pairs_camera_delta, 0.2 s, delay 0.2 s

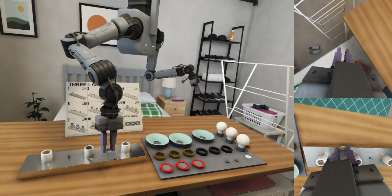R -147 187 626, -7 99 8, -83 -1 -56, 24. L 435 -51 1399, 42 89 16, -45 35 -82, 14. Base. Camera 446, 8 -96 -26

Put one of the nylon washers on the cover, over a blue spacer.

R: position x=-110 y=-9 z=+7 rotation rx=+4.8 ry=+19.2 rz=+3.9 grip=-4 | L: position x=+0 y=+0 z=+0 rotation rx=+0.1 ry=+0.0 rz=+0.0 | base forward=+0 left=+0 turn_left=+0.0
